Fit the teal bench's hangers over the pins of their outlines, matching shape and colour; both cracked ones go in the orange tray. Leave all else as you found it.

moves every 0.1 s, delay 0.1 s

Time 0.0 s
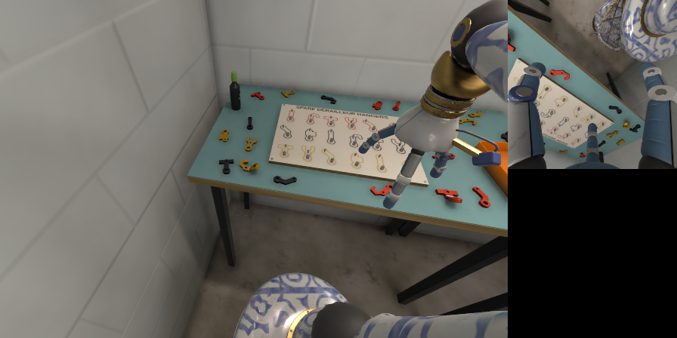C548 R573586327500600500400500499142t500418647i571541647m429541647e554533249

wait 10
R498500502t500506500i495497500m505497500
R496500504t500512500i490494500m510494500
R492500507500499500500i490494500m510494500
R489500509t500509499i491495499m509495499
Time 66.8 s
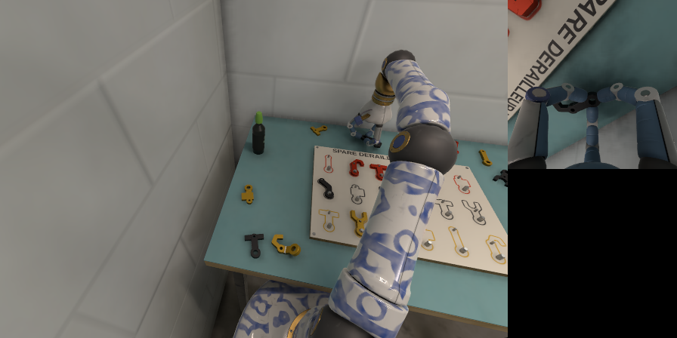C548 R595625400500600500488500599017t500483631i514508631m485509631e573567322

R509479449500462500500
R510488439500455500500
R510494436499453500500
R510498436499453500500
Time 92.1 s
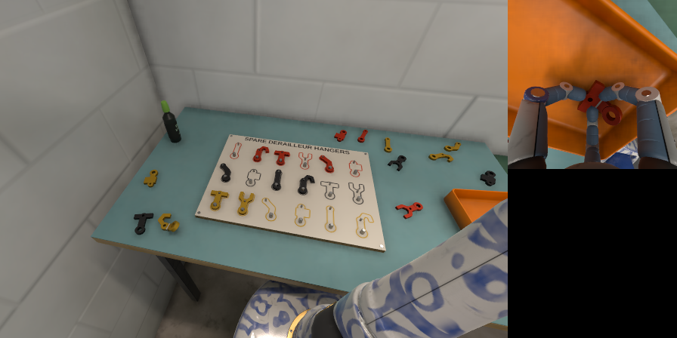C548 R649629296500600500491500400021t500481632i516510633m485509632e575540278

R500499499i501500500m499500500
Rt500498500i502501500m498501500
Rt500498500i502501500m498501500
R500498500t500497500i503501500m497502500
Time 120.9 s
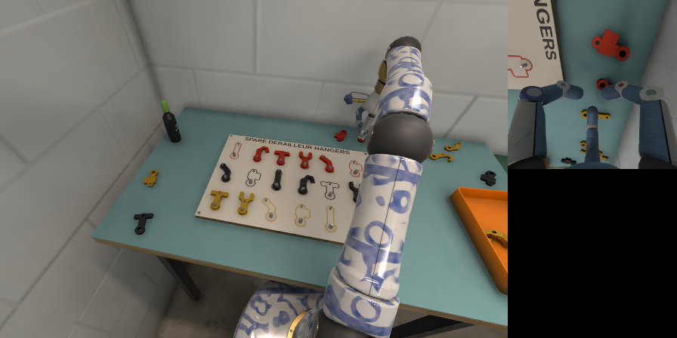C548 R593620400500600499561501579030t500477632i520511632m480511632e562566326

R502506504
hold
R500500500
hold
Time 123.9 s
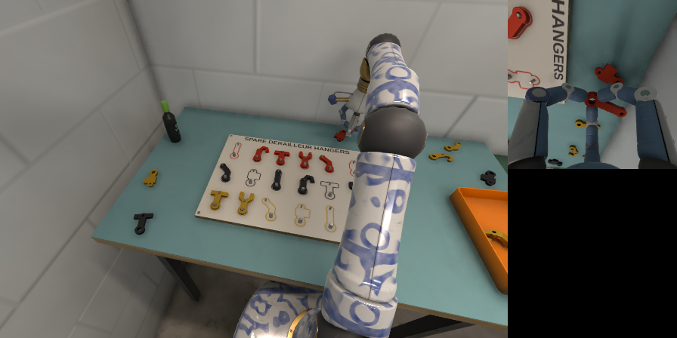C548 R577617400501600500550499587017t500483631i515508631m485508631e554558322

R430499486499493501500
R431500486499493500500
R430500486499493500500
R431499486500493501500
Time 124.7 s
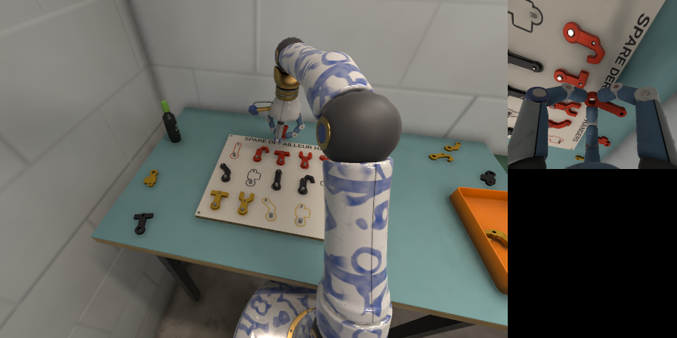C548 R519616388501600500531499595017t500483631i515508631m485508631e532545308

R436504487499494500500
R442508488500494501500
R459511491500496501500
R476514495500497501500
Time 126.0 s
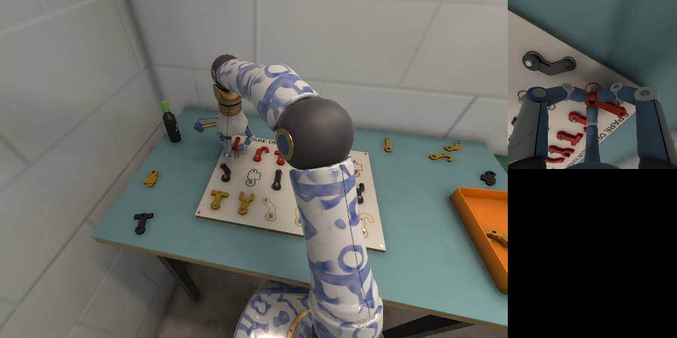C548 R486622381500600500520500598017t500483631i515508631m485508631e520548309

R500509500
R500509500
R500509500
hold
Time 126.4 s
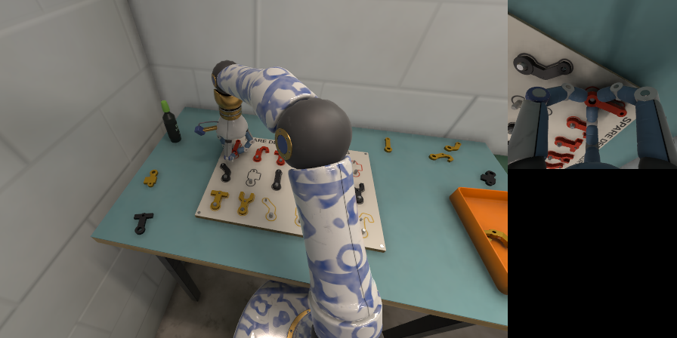C548 R486626382500600500521500598017t500483631i515508631m485508631e520548310

hold
hold
Rt500504498i493497496m507497496
R500499500t500501500i499500500m501500500
Rt500499500i501500500m499500500
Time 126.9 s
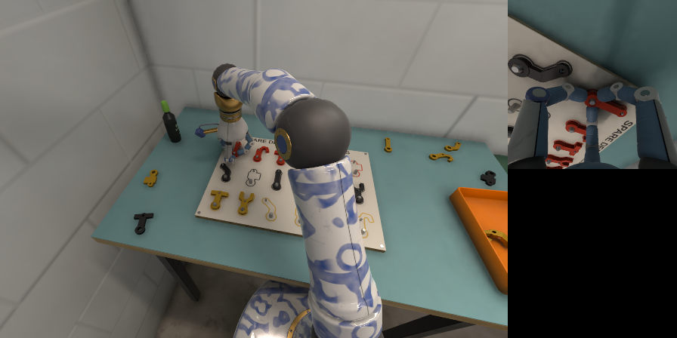C548 R486627381500600500521500598017t500483631i515508631m485508631e520548310

R500497500t500498500i501501500m499501500
R500492500t500497499i502501499m498501499
R499485499t500497499i502501499m498501499
R489480495500501500500t500491500i508505500m492505500
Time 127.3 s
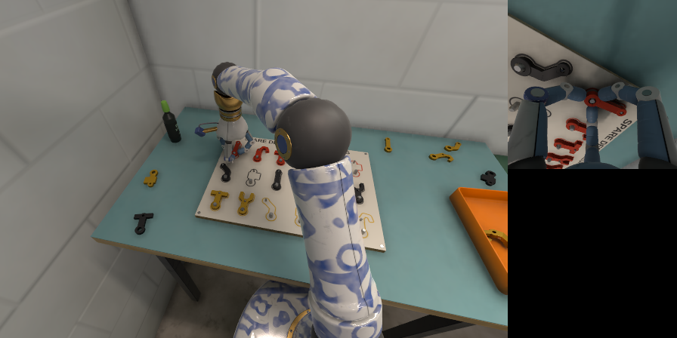C548 R486626381500600500521500598022t500481631i516509632m483509632e520548310

R476478490500502500500t500490502i509505501m491505501
R458482484500503500500
R444488479500504500500t500496501i504503501
R436495475500505500500
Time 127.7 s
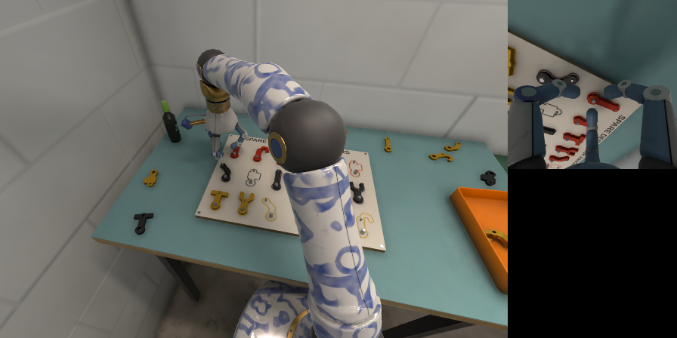C548 R476618378500600500523500597040t500471632i524514632m476514632e516548308

R434499474500506500500
R435500474500506500500m500501500
R436502474500505500500
R438506475500505500500
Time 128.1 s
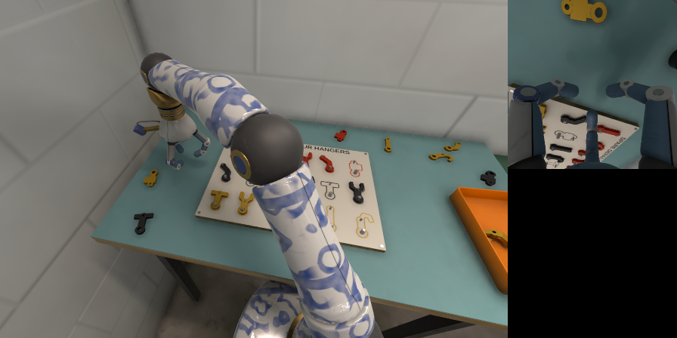C548 R450616367501600500531499595043t500470632i526515633m474514632e503553307

R446511478500505501500
R462514485
R478515492500501501500
R492511497
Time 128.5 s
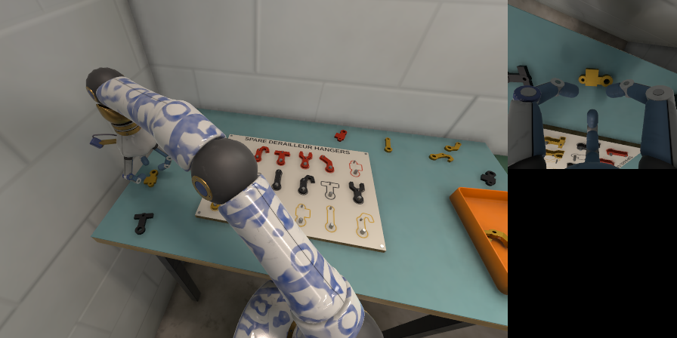C548 R428620359501600500537499593044t500470633i526515633m474515632e490563307

R498505499
hold
hold
R500506500
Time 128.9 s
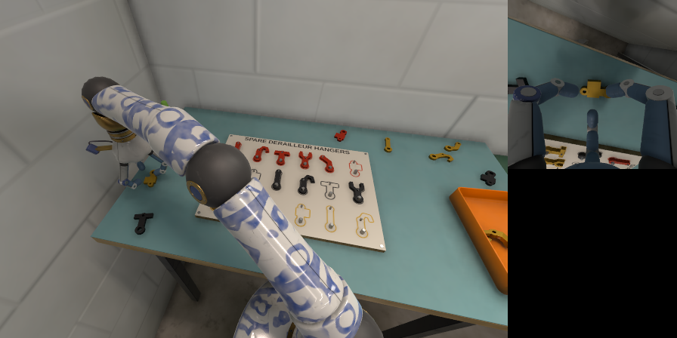C548 R425623358501600500537499593044t500470633i526515633m474515632e488564307

R500511500
R500514500
R501514500
R501512500
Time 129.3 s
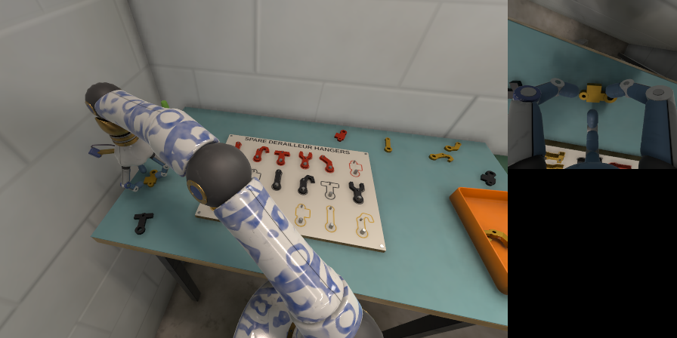C548 R425627358501600500537500593044t500470633i526515633m474515632e488564307

R500508500
R500504500
hold
hold
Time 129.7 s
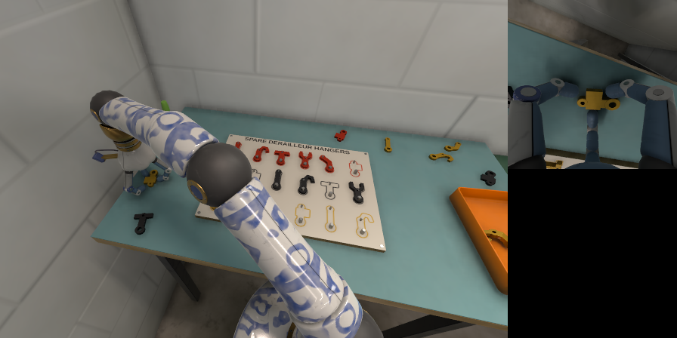C548 R425631358500600500537499593043t500470632i525515632m474515632e488564307

Rt500504500i498499500m502499500
Rt500506500i496498500m504498500
hold
Rt500504500i496498500m503498500
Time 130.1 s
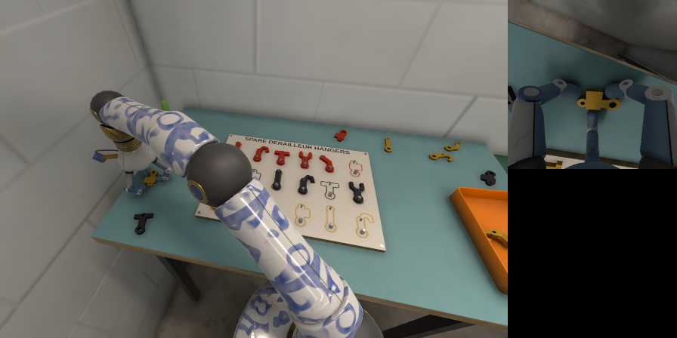C548 R425631358500600500537499593038t500474632i524514632m477514632e488564307

Ri496498501m503498501
Rt500502501i497498501m503498501
Rt500502501i496498501m503498501
Rt500503500i496497500m504498500
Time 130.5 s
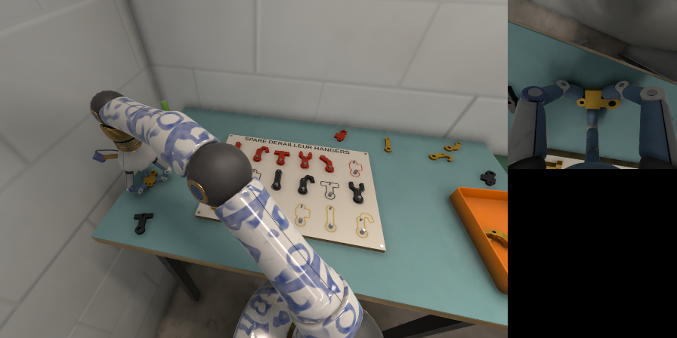C548 R425631358500600500537499593030t500477633i520512633m480512632e488564307

Rt500504500i496497500m499500500
Rt500499500i499499500m501499500
Rt500502498i495498497m505497497
Rt500504496i492496494m510494494
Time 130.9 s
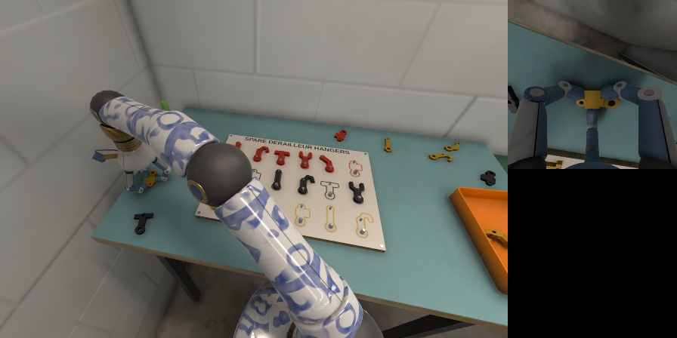C548 R425631358500600501537499593028t500479633i518510633m479512633e488564307

R500500500t500507496i489494493m512493493
R500492500m511494494
R503483499500499500500i490495494
R514472496500490500500t500506497i491496495m509496496
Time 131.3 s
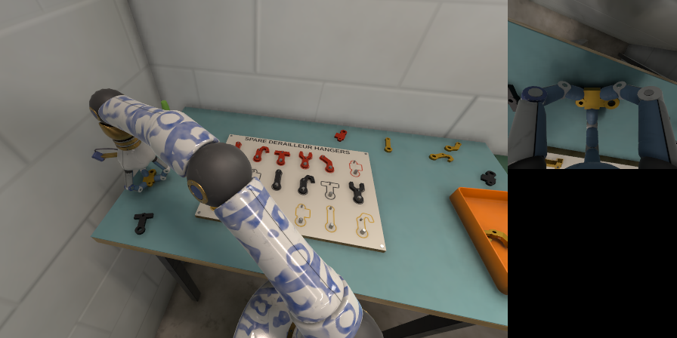C548 R425629358500600500537500593026t500479632i518510632m481511632e488564307

R528467493500479500500t500505497i493497496m507496497
R546472488500466500500
R559482484499455500500t500506497i491496495m509495496
R567490482499449500500t500506496i490495494m510494494
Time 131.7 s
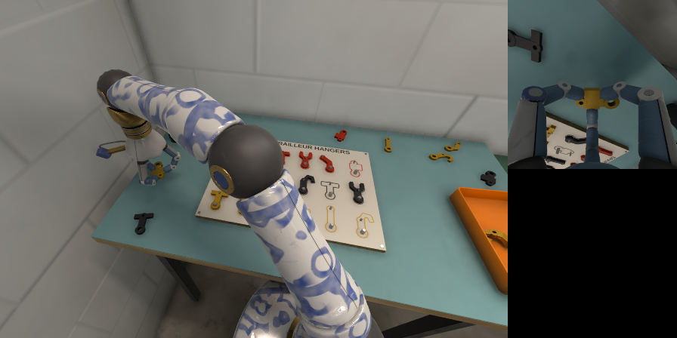C548 R439618354500600501501499600026t500479632i518510632m481511632e499553303

R569496482500447499500t500507496
R568499482500448499500
R569499482499448499500
R570499482499447499500
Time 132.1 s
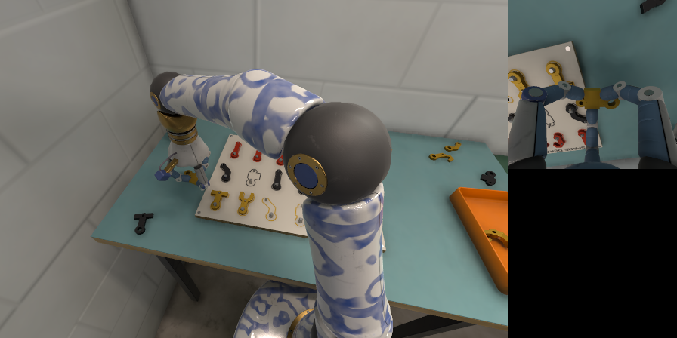C548 R467616346500600501433499574026t500479632i518510632m481511632e520538291

R570500483500447499500
R568500483500448499500
R569500482499448499500
R570500482499447498500
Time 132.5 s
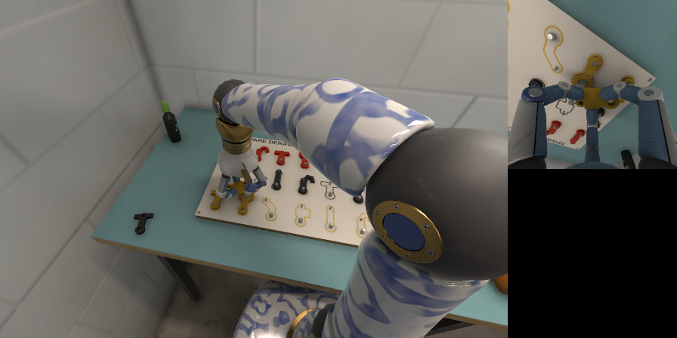C548 R496616339499600501400499507026t500479632i518510632m481511632e533531273

R568500483500448498500
R565503484500451499500
R560507485500455499500
R543512489500467499500
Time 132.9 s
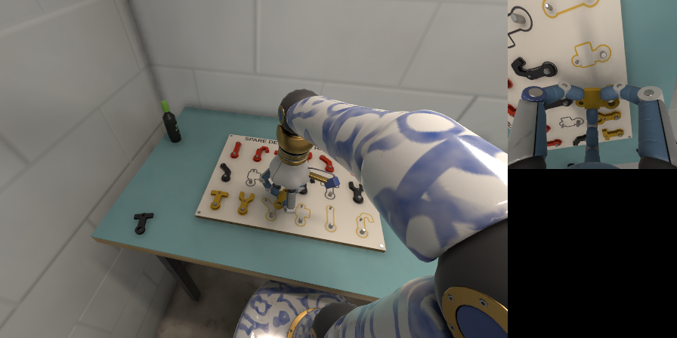C548 R523617332499600500421500439026t500479632i518510632m481511632e538531257

R526514493499480499500
R512511497499491498500
R504506500t500506497i491496495m508495496
Rt500504498i493497496m507496497
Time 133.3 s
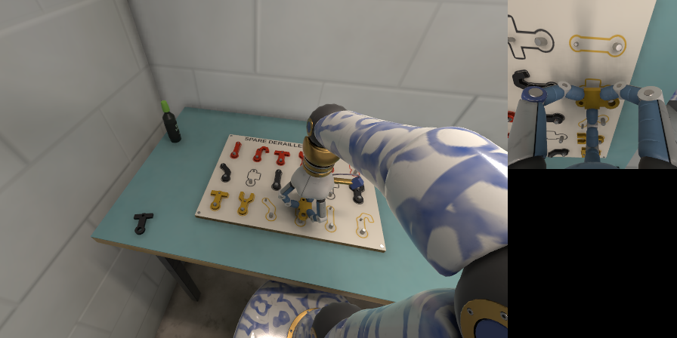C548 R533622329500600500439500421026t500479632i518510632m481511632e539531254

R500501500
hold
hold
hold
R499501500500502500500
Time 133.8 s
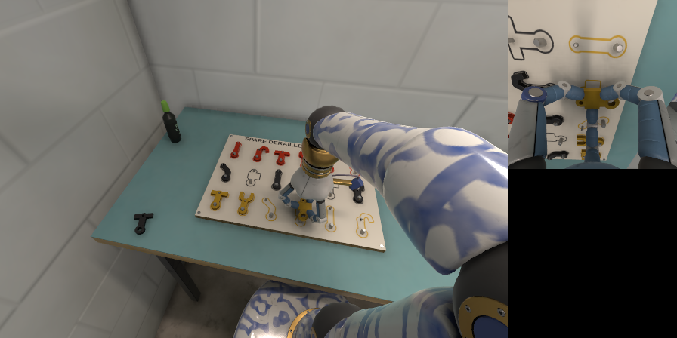C548 R533623329501600500439500421026t500479632i518510632m481511632e539531254

R499502500500503500500
R499504500
R500505500500501500500
R500506500
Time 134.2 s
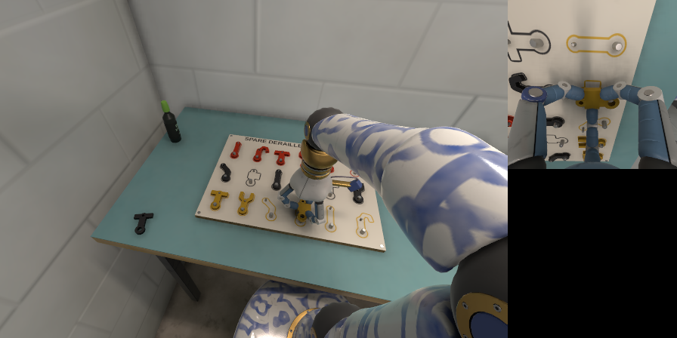C548 R533624329501600499437500423026t500479632i518510632m481511632e539531255

R500507500
R500508499
R500508500
hold
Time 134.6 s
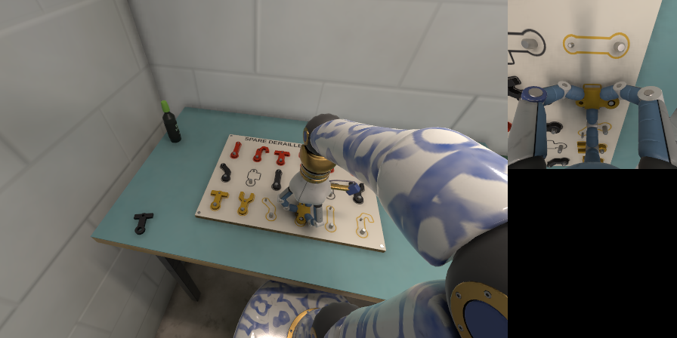C548 R533627329501600499437500423026t500479632i518510632m481511632e539531256

R500501500
hold
hold
Rt500503498i494498497m505496497
R500499500t500501499i498499499m502499499
